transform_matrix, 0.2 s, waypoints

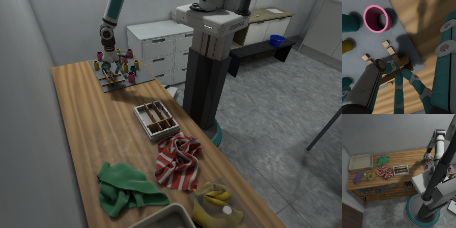R 526 -265 94, 0 1 -100, 98 -20 -1, 13, tips 0 -15 147, 112 -36 130, 9 12 146, -9 12 147, -112 -36 129. Base. Camera 1055 738 769, -54 -50 -68, -71 70 5
matrix: 0.199 0.980 -0.004 0.526 0.980 -0.199 0.007 -0.265 0.006 -0.005 -1.000 0.094; gripper: 0.013; thumb: 0.000 -0.015 0.147; index: 0.112 -0.036 0.130; middle: 0.009 0.012 0.146; ring: -0.009 0.012 0.147; little: -0.112 -0.036 0.129
base: 0.000 0.000 0.000

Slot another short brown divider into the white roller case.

matrix: 0.258 0.966 -0.003 0.523 0.966 -0.258 -0.004 -0.310 -0.005 -0.002 -1.000 0.088; index: 0.114 -0.037 0.128; middle: 0.008 0.012 0.146
